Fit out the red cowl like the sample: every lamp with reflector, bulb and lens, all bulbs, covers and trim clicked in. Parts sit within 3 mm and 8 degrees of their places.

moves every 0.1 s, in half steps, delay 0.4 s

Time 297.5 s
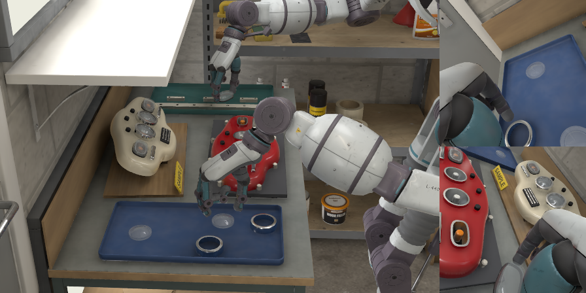C528 R501703717499600501441500419038t522520653i521600654m509555582e616656786 L497703558500600499596500528033t521479653i522406655m508446593e624679519

R528508442500464500500
R526508446500464500500
R521510455498472500500
R514514471498482498500
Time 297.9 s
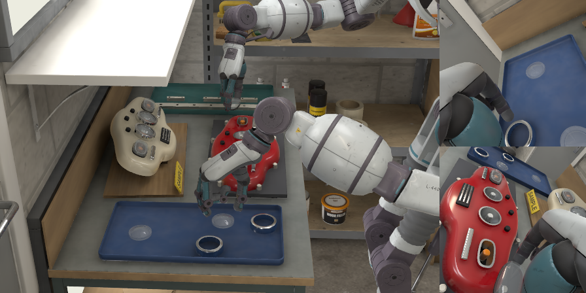C528 R508704704500600501465501406038t522520653i521600654m509555582e611658783 L497703558500600499596500528033t521479653i522406655m508446593e624679519

R507514486500490498500
R500506496
hold
hold
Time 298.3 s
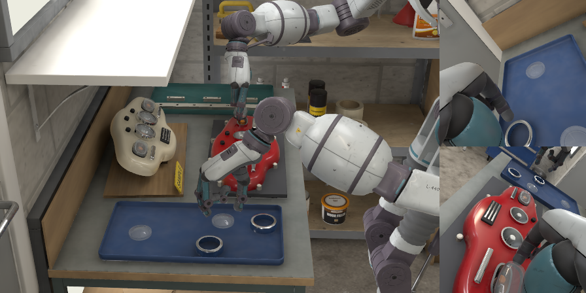C528 R513706693499600501489500401038t522520653i521600654m509555582e605661779 L497703558500600499596500528033t521479653i522406655m508446593e624679519

hold
R502504502
R502508502
R500508502
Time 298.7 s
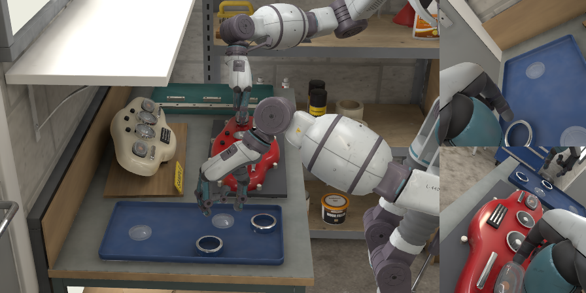C528 R514708691500600501493501400038t522520653i521600654m509555582e604662778 L497703558500600499596500528033t521479653i522406655m508446593e624679519

R500508500
R500510500
R500512500
R500510500
R500508500
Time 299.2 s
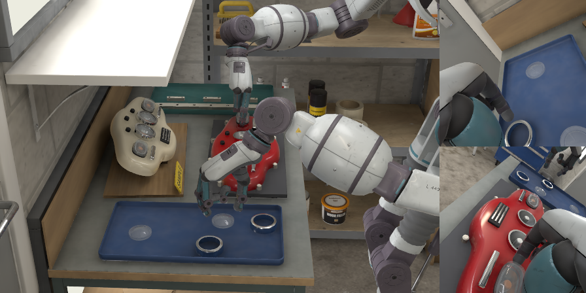C528 R514709691500600501493501400038t522520653i521600654m509555582e605662778 L497703558500600499596500528033t521479653i522406655m508446593e624679519

hold
hold
hold
Rt500502500i500497500
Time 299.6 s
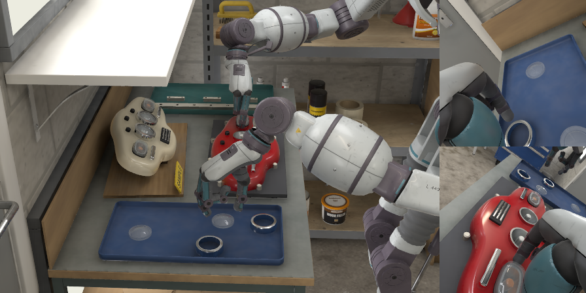C528 R514711691500600501493501400038t522520653i521600654m509555582e605663777 L497703558500600499596500528033t521479653i522406655m508446593e624679519

R500500500t500501500i500500501
Rt500499500i500501500
hold
Rt500499500i500501500
Rt500498500i500501500
Rt500496500i500504500
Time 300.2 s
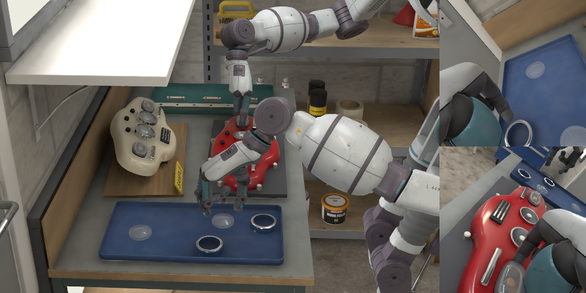C528 R514711691500600501493501400039t522519653i521601655m509555582e605663777 L497703558500600499596500528033t521479653i522406655m508446593e624679519

Ri500503500
Rt500496500i500501500m500499503
Rm500499506
Ri500498500m500500507
Ri500499500m500500507
R500492500m500500505
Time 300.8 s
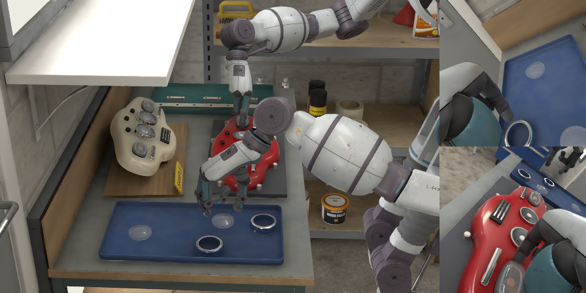C528 R514711691500600501493501400044t522515653i521605654m509555582e605663777 L497703558500600499596500528033t521479653i522406655m508446593e624679519

R500480500t499499500
R498474500
R498478496m500500501
R498486496
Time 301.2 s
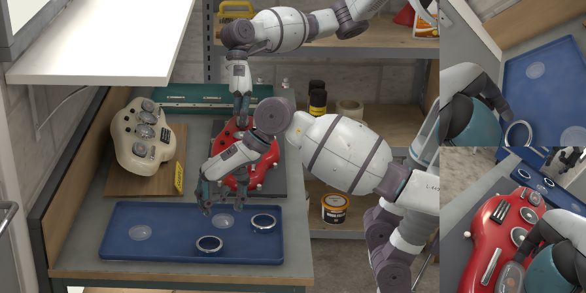C528 R514711691500600501493501400046t522513653i521604654m509554589e605663777 L497703558500600499596500528033t521479653i522406655m508446593e624679519

hold
hold
hold
Rt500503500i500496500
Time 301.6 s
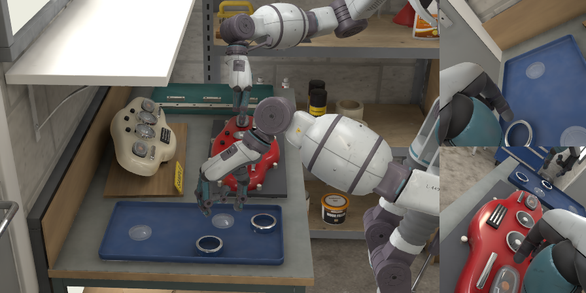C528 R514706691500600501493501400046t521513653i521604654m509554593e604662778 L497703558500600499596500528033t521479653i522406655m508446593e624679519

Rt500507500i500493500
Rt500510500i500490500
Rt500511500i501489500
Rt500510500i501489500
Rt500509500i501489500
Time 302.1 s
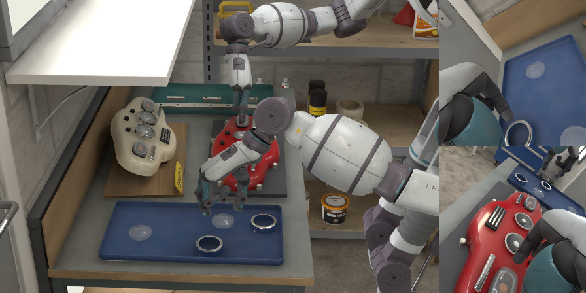C528 R513706691500600501493501400044t521514653i521601654m509554593e604662778 L497703558500600499596500528033t521479653i522406655m508446593e624679519

Rt500509500i501494500
Rt500504500i500496500
Rt500504500i500496500
Rt500501500i500499500
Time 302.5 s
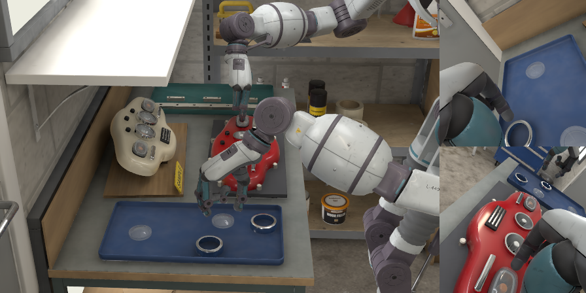C528 R513706691500600501493501400024t521527653i522588655m509554593e604662778 L497703558500600499596500528033t521479653i522406655m508446593e624679519

Rt501507498i501493498m500500498
Rt500502500i500499500m500501500
Rt500505499i500496499m500500499
R500500498498500502500t500509498i501492498m500500497
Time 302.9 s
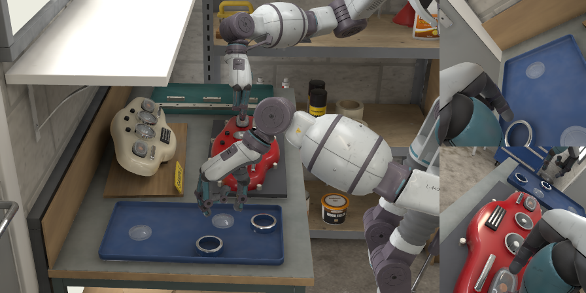C528 R513706691500600501493501400015t521533654i523582655m509554593e604662778 L497703558500600499596500528033t521479653i522406655m508446593e624679519

R500502498t500499500i500502500m500500501
R500506500t500503499i500498500m499500500
R500506500t500494502i499506502m500500502
R500506500t500496501m500500501
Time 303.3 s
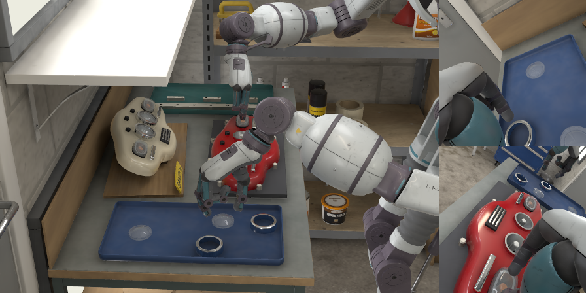C528 R513706691500600500493500400008t522538653i524578654m509554592e604662778 L497703558500600499596500528033t521479653i522406655m508446593e624679519

R500508500t499495501i499505501
Rt500495501
Rt500495501i500501500
hold
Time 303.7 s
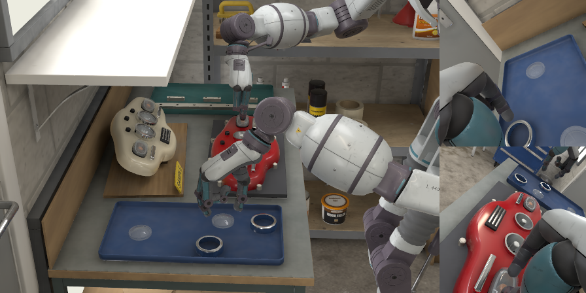C528 R514707690499600500493499400006t522539652i524577654m508554592e604662778 L497703558500600499596500528033t521479653i522406655m508446593e624679519

Rt500495501i500499500
R500512502t500494501
R500520502t500494502
R500530502
R500542502t499493502
R502550502
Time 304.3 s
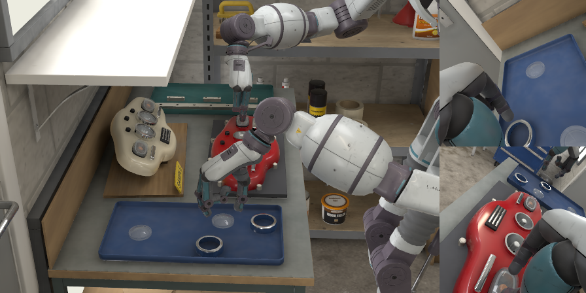C528 R513707690499600500493500400009t522538652i523581655m509554593e604662778 L497703558500600499596500528033t521479653i522406655m508446593e624679519

R502554502t499491502
R502556502496500498500
Rt499493502
Rt500500501i501496499m500500499
